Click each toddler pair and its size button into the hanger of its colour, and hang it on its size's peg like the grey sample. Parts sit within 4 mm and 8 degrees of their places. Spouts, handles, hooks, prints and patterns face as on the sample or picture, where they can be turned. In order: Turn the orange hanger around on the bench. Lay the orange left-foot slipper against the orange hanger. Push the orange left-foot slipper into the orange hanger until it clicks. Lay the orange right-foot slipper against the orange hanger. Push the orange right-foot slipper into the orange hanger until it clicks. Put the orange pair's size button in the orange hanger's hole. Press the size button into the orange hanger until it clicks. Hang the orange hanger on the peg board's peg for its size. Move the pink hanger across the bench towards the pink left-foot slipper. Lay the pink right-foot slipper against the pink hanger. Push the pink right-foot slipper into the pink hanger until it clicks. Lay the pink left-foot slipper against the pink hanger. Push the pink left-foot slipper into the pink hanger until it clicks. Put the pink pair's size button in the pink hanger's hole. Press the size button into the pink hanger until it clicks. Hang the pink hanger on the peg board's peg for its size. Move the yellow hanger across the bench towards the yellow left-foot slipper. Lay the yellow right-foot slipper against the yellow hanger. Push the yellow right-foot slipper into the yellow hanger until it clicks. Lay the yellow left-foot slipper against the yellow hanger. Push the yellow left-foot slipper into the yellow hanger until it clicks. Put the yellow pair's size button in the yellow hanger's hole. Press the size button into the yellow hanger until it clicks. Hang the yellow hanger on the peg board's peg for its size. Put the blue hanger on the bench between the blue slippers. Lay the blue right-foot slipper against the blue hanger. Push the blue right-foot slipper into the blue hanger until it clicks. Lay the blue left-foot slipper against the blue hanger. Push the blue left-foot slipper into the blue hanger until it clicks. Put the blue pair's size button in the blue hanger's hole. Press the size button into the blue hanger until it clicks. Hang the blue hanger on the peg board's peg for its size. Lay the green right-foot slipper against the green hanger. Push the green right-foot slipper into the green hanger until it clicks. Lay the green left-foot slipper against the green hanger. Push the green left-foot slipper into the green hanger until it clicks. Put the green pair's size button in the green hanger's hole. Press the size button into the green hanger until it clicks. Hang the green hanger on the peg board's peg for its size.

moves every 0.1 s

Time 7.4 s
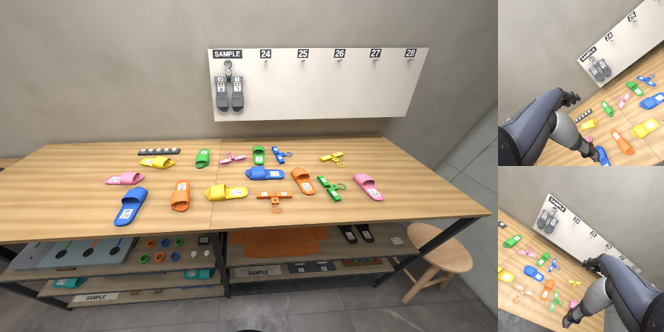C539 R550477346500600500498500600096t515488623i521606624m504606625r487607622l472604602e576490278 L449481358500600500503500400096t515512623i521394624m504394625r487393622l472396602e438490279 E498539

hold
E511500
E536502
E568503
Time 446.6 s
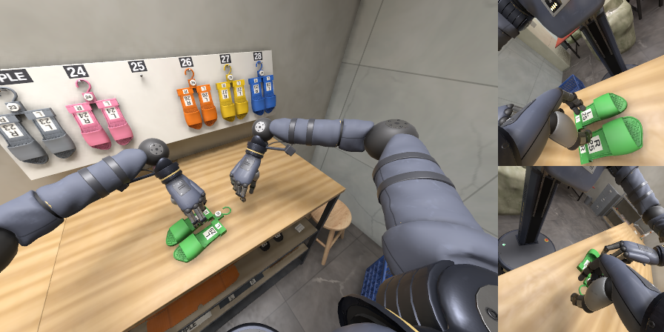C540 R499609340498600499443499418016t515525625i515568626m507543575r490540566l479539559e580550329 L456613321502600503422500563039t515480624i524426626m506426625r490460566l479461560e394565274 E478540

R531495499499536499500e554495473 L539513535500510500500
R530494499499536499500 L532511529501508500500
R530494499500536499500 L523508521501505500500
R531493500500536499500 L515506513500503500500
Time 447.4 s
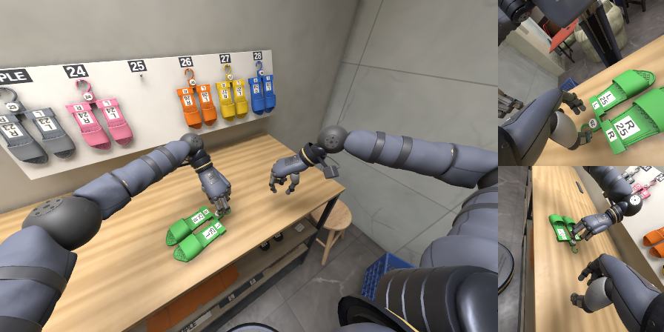C540 R529603340499600500402499520016t515525625i515568626m507543575r490540566l479539559e619552298 L472618336502600502432500573039t515480624i524426626m506426625r490460566l479461560e419566288 E478540

R533493500499530500500
R530494501500525499500
R524495500500519499500
R517496500500513499500
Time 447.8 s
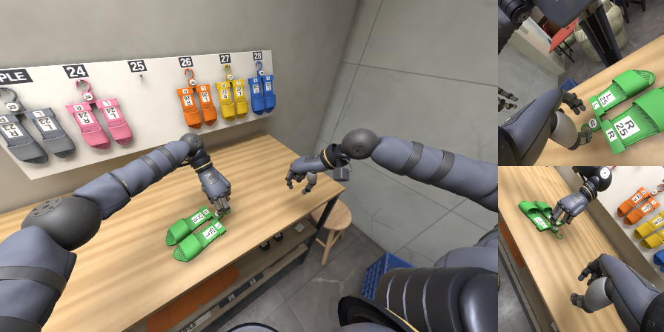C540 R541601340500600500415500552016t515525625i515568626m507543575r490540566l479539559e626556283 L472618336502600502432500573039t515480624i524426626m506426625r490460566l479461560e419566288 E478540

R509498500
R502500500500501500500
L500500500
hold
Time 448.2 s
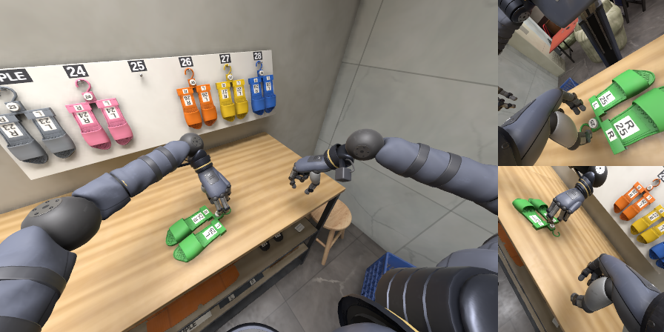C540 R543601340500600500416500554016t515525625i515568626m507543575r490540566l479539559e627557281 L472618335502600502432500573039t515480624i524426626m506426625r490460566l479461560e419566288 E478540

L500501499
L500509500
L501518500
L501523500
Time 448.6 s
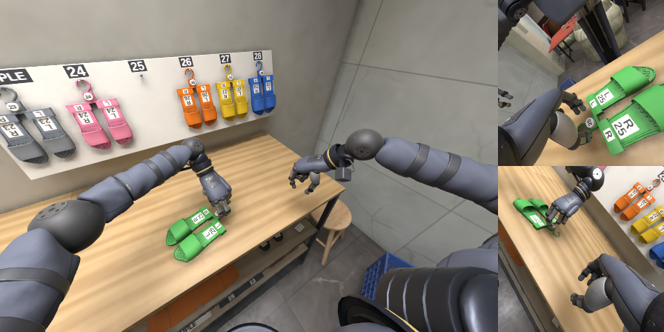C540 R542601340500600500416500554016t515525625i515568626m507543575r490540566l479539559e627557281 L473623335502600502432500573039t515480624i524426626m506426625r490460566l479461560e420569288 E478540

L500523501
L500518501
L500512500
L500506499
